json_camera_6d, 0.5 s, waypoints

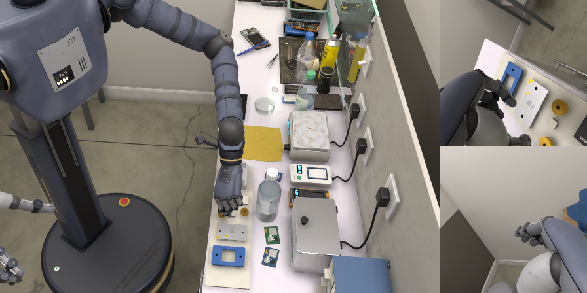R -293 143 676, 83 46 31, -13 71 -69, 96, tips 15 -12 123, 21 106 124, 4 106 125, -13 107 122, -28 104 102. L 36 166 1223, 33 68 66, 42 -73 54, 26, tips 15 -18 124, 15 -76 125, 7 -43 74, -10 -40 66, -22 -39 60. Base. Camera 1097, 1 -68 -74
{"right": {"position": [-0.293, 0.143, 0.676], "rotation": [0.543, -0.535, -0.647, -0.130, 0.708, -0.694], "gripper": 0.096, "thumb": [0.015, -0.012, 0.123], "index": [0.021, 0.106, 0.124], "middle": [0.004, 0.106, 0.125], "ring": [-0.013, 0.107, 0.122], "little": [-0.028, 0.104, 0.102]}, "left": {"position": [0.036, 0.166, 1.223], "rotation": [-0.847, -0.100, 0.523, 0.421, -0.727, 0.542], "gripper": 0.026, "thumb": [0.015, -0.018, 0.124], "index": [0.015, -0.076, 0.125], "middle": [0.007, -0.043, 0.074], "ring": [-0.010, -0.040, 0.066], "little": [-0.022, -0.039, 0.060]}, "base": [0.000, 0.000, 0.000]}

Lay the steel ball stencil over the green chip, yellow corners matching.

{"right": {"position": [-0.293, 0.144, 0.676], "rotation": [0.542, -0.535, -0.648, -0.130, 0.708, -0.694], "gripper": 0.096, "thumb": [0.015, -0.012, 0.123], "index": [0.021, 0.106, 0.124], "middle": [0.004, 0.106, 0.125], "ring": [-0.013, 0.107, 0.122], "little": [-0.028, 0.104, 0.102]}, "left": {"position": [0.032, 0.200, 1.191], "rotation": [-0.995, -0.070, 0.069, 0.098, -0.732, 0.674], "gripper": 0.026, "thumb": [0.016, -0.018, 0.124], "index": [0.015, -0.076, 0.125], "middle": [0.007, -0.043, 0.074], "ring": [-0.010, -0.040, 0.066], "little": [-0.021, -0.039, 0.059]}, "base": [0.000, 0.000, 0.000]}
